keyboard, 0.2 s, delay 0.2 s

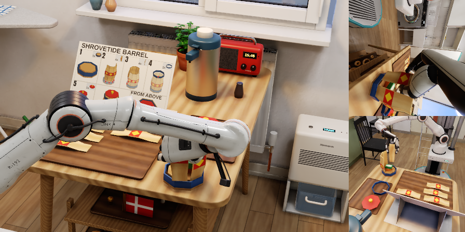R 46 863 1364, 2 62 78, -100 4 0, 31, tips 21 31 176, 21 103 178, 9 64 89, -15 61 79, -31 59 72. Base. Camera 1772, 2 47 88, 100 -4 0

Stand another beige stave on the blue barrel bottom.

> f1 w3 x15
